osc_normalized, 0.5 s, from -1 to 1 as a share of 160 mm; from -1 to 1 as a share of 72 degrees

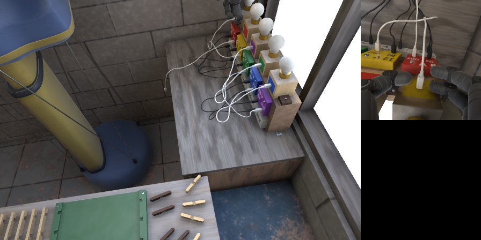R 874 -107 995, 12 -2 -99, 16 99 0, 31, tips 0 -28 159, 15 26 160, -15 26 160. Camera 297 -1047 1683, 14 57 -81, 93 -36 -10

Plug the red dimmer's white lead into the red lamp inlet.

[-0.099, 0.011, 0.131, -0.001, 0.003, -0.004, 0.60, 0.000, 0.000, 0.000, 0.000, 0.000, 0.000, 0.000, 0.000, 0.000]
